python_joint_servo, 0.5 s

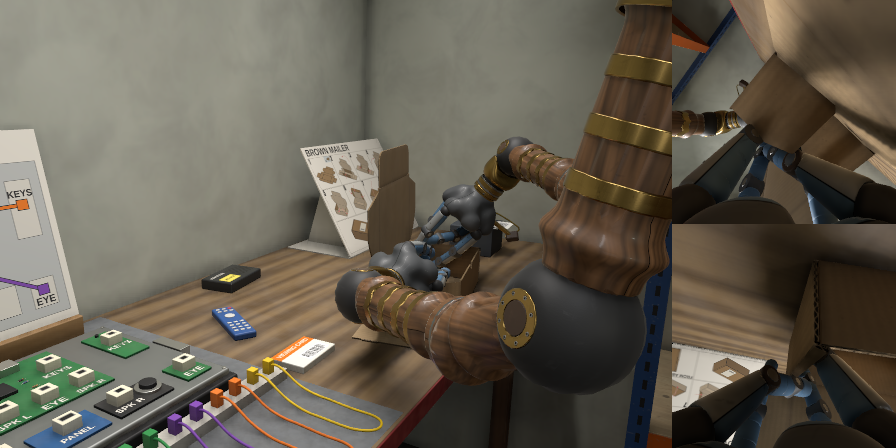R joints -46 30 80 89 2 -76 -118, 774 -246 53, 55 25 -80, 5 94 33, 0, tips 0 37 144, 33 7 190, -1 40 190, -32 4 190. L joints 69 11 -90 79 99 -47 -97, 636 -70 70, 39 -91 -15, -4 15 -99, 0, tips 0 -28 161, 32 -4 190, -1 -36 190, -30 -3 188. Torso joints 446. Base. Camera -68 725 401, 75 -62 -22, -63 -78 1
right.servo_j([-0.809, 0.527, 1.393, 1.553, 0.041, -1.321, -2.068])
right.gripper.move(0.000)
right.move_thumb(0.000, 0.037, 0.144)
right.move_index(0.033, 0.007, 0.190)
right.move_middle(-0.001, 0.040, 0.190)
right.move_ring(-0.032, 0.004, 0.190)
left.servo_j([1.201, 0.200, -1.574, 1.387, 1.730, -0.820, -1.692])
left.gripper.move(0.000)
left.move_thumb(0.000, -0.028, 0.161)
left.move_index(0.032, -0.004, 0.190)
left.move_middle(-0.001, -0.036, 0.190)
left.move_ring(-0.030, -0.003, 0.188)
torso.move(0.446)
base.move(0.000, 0.000, 0.000)

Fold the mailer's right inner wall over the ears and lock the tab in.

right.servo_j([-0.836, 0.503, 1.409, 1.543, 0.066, -1.258, -2.082])
right.move_thumb(0.000, 0.029, 0.153)
right.move_index(0.015, -0.008, 0.185)
right.move_middle(-0.001, 0.038, 0.190)
left.servo_j([1.152, 0.169, -1.496, 1.306, 1.836, -0.859, -1.822])
left.move_thumb(0.000, -0.030, 0.159)
left.move_index(0.037, 0.006, 0.190)
left.move_middle(-0.001, -0.034, 0.190)
left.move_ring(-0.044, 0.023, 0.189)
torso.move(0.443)
